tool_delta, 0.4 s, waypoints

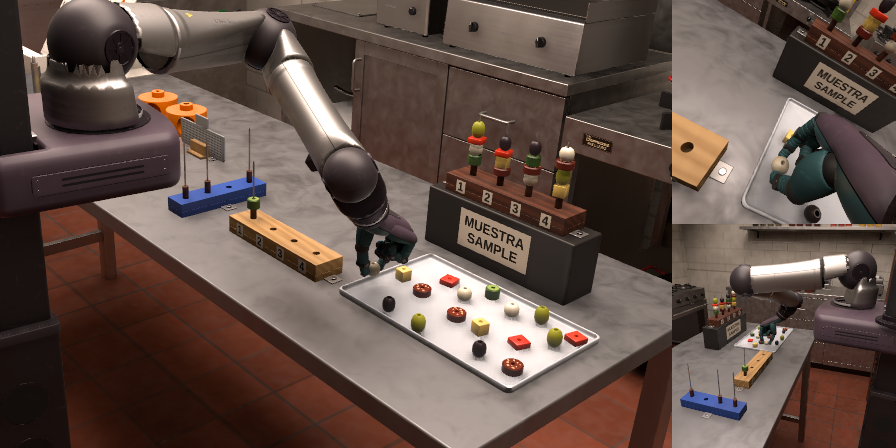R 87 612 1210, -13 98 16, 76 0 65, 6, tips 15 32 124, 15 64 125, 7 43 69, -10 40 61, -21 39 55. Base. Camera 657, 2 41 91, 100 -5 0

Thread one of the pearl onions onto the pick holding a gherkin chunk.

R589493461500500500494t501507498i501492498m500500496r500501496l500500498 B500500500
